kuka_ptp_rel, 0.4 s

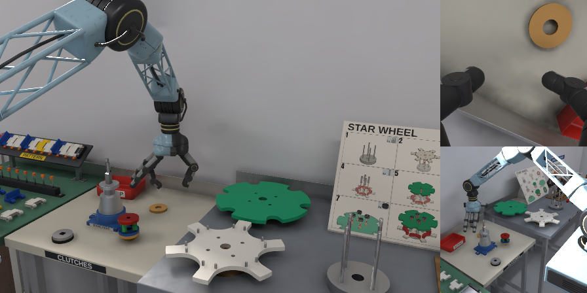R joints 22 59 30 77 -33 53 -105, 866 -64 71, 0 0 -100, -51 86 0, 65, tips 0 -46 172, 30 125 157, 0 43 174, -30 124 157. Torso joints 535. Base. Camera -260 -703 595, 88 37 -29, 39 -92 1

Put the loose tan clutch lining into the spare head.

PTP_REL {A1 -3.77, A2 -7.93, A3 -7.92, A4 7.87, A5 9.48, A6 -3.99, A7 34.55}
GRIP(65.8)
